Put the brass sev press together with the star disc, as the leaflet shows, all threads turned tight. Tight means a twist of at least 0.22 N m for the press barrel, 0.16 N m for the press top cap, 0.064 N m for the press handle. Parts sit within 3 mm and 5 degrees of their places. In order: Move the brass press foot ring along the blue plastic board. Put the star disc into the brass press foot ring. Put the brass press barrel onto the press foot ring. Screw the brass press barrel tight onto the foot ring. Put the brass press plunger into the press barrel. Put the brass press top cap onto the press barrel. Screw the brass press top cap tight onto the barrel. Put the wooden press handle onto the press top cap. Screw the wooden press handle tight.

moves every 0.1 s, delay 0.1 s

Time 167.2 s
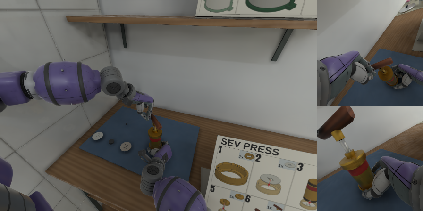C536 R497635349461556573588499547039t515511624i515584625m507545562r490543555e544594250 L490592359500600499427499431000t517453621i526453624m508452624r490458558e408532312

L547500489501486500500t501481490i494508496m497509494
L535500468501486500500t500490495i496505498m497505497r500499498
L517501455500486500500t499498498i497504499m497502499r500499498
L492500455500486500500t499505501i499502500m498499501
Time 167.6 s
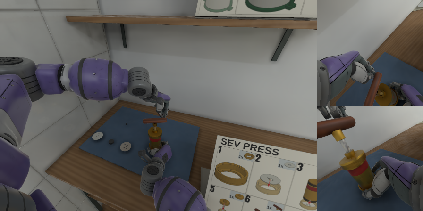C536 R497635349461556573588499547039t515511624i515584625m507545562r490543555e543594250 L505592352499600499443499418000t516452621i525450625m506451624r490457556e418532319

L471499464500486500500i499500500m499498501r500501501
L456500482500485500500t500499499i498505498m500502499r500502503
L453500503500486500500t502486495i497508497m499507496r500502504
L463501517500489500500t504476488i496512494m499512493r500500502
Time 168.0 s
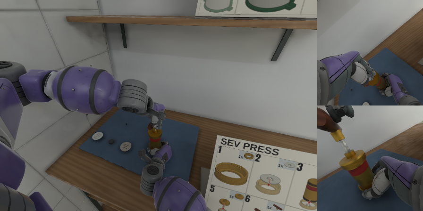C536 R497635349461556573588499547039t515511624i515584625m507545562r490543555e544594250 L493592341500600500461500408000t515455621i525452625m505452624r490458557e406534311

L478500520499492500500m500511493r500499499
L491494514
L498488506500499501500t502479489
L500485501t501482491i494508496m497509495r500499498
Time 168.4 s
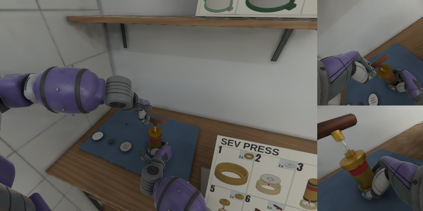C536 R497635349461556573588499547039t515511624i515584625m507545562r490543555e544594250 L485591347500600499470499405000t517452621i527453624m508453624r490457557e403534308

L501485499t499490495i496505498m497504497r500499498
L500491500t498499499i497501500m497500500r500499498
L500497500t497505501i499500500m498497501
Lt498506501i499500500m500498502r500501501
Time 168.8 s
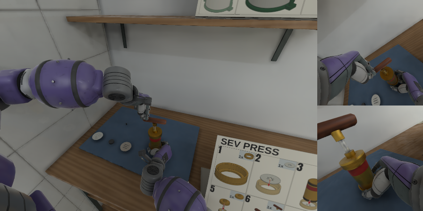C536 R497635349461556573588499547039t515511624i515584625m507545562r490543555e544594250 L485586347499600500470499405000t516452621i526450626m505452624r490456555e403533308

Lm500498502r500502503
L501500500i500500501m499498501r500502504
L504500501500499500500t498509502i502495502m500492502r500501504
L507500503t498519503i502487502m499482503r500501505
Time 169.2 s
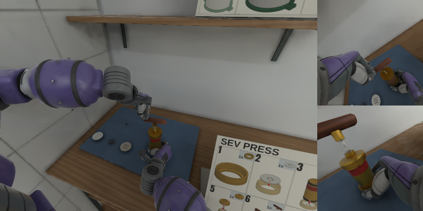C536 R497635349461556573588499547039t515511624i515584625m507545562r490543555e544594250 L485586347499600500470499404000t515455621i526449626m504451625r490458558e404533309

L508500504500498500500t499523502i501481501m500480502r500502507e509495508
L509501503500498500500t500517501i499483500m501484500r500501505
L509500503500498500500i498489499r500500504
L508501503500498500500i498496499m501497499
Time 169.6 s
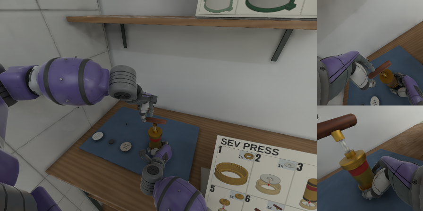C536 R497635350461556573588499547039t515511624i515584625m507545562r490543555e544594250 L489586349499600500473499404033t514478623i526430627m505429627r490460565e408531312

L508501503500498500500t501500501r500500501
L508501503500498500500i499501499
L509500503500498500500
L509500503t501499500m501501499
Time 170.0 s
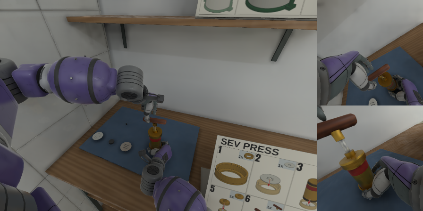C536 R497635350461556573588499547039t515511624i515584625m507545562r490543555e544594250 L492586350499600499475499403036t514479624i524428626m505428626r490460566e411531315

L509501503500498500500
L508501503
L505503502
L501506500
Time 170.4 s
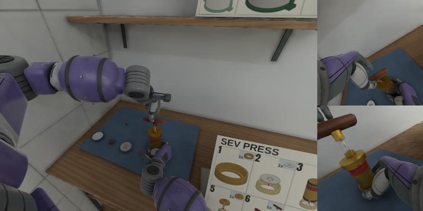C536 R497635350461556573588499547039t515511624i515584625m507545562r490543555e543594250 L496586352499600499478499402034t515478624i524429626m506429625r490460566e415531318

L500509499
L500511500
L500510500
L500507500
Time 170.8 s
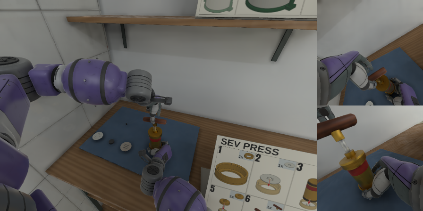C536 R497635350461556573588499547039t515511624i515584625m507545562r490543555e544594250 L496590352499600499478499402034t515478624i524429626m506429625r490460566e416532318

L500504500
hold
hold
hold
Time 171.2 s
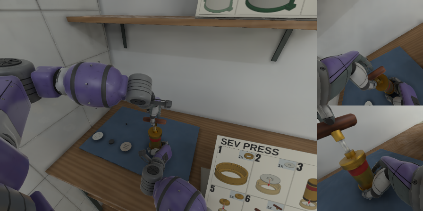C536 R497635350461556573588499547039t515511624i515584625m507545562r490543555e544594250 L496592352499600499478499402034t515478624i524429626m506429625r490460566e416533318

Lt500496500i500506500m500505500
hold
Lt500496500i500506500m500505500
Lt500496500i500506500m500505500
Li500506500m500505500
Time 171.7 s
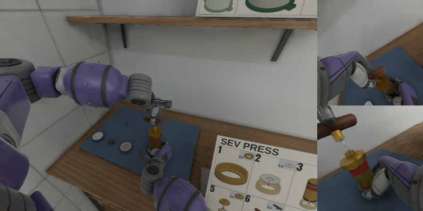C536 R497635350461556573588499547039t515511624i515584625m507545562r490543555e544594250 L496592352499600499478499402024t515474624i524435626m506434625r490460566e416533318

Lt500497501i500502500m500505500
Lt500496500m500506499
Lt500499500i499503499m500501499
Lt501489496i498509497m499506497r500500498
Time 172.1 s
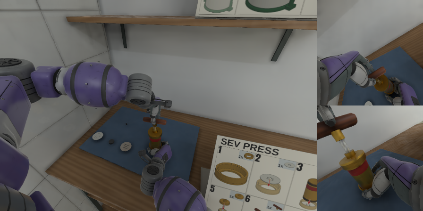C536 R497635349461556573588499548039t515511624i515584625m507545562r490543555e544594250 L496592352499600500478499402018t515471625i524438626m507438626r490460566e416533318

Lt502478492i498515495m499511495r500500497
Lt503470488i497517494m499515493r500500497
Lr500500497
Li497517494m499515493r500500497
Lr500500497
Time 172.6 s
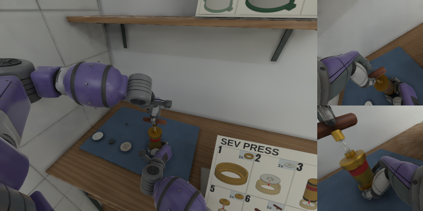C536 R497635349461556573588499548039t515511624i515584625m507545562r490543555e544594250 L496592352499600499478499402015t515469624i523439626m506439625r490459562e416533318

Lr500500497
hold
Lm500514493r500499497
L499502500
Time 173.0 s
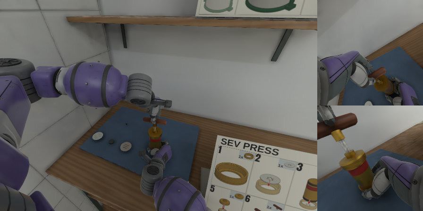C536 R497635349461556573588499548039t515511624i515584625m507545562r490543555e544594250 L496592352499600499478499402014t515469624i524440626m505440625r490459559e416532318

L500504500500501500500
L500505499500503500500r500499499
L499506499500505500500
L499506499500508500500
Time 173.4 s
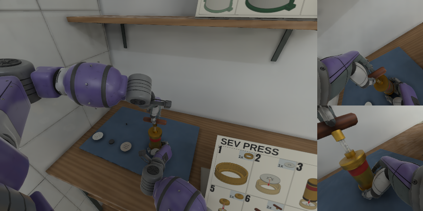C536 R497635350461556573588499547039t515511624i515584625m507545562r490543555e544594250 L496592352500600500475500403015t515469624i524440626m506440625r490458557e415533318

L499506499499512500500
L499506499499516501500
L499506500499520501500
L498507500499524500500
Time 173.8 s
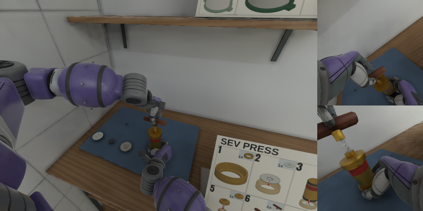C536 R497635350461556573588499547039t515511624i515584625m507545562r490543555e543594250 L496592352499600500457500410015t516470624i524440626m506440625r490458556e411533315

L498506499499526500500
L498506499500526501500
L499506500500527501500t500471488m499512494r500499499
L499506500499527500500
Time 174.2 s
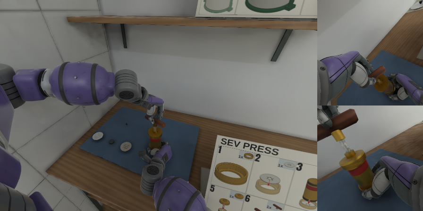C536 R497635350461556573588499547039t515511624i515584625m507545562r490543555e543594250 L496592352499600500428499431015t517470624i524439626m506441624r490458556e407533312

L498506500499525500500
L498507500500522500500
L498507500500519500500
L498506500500513501500
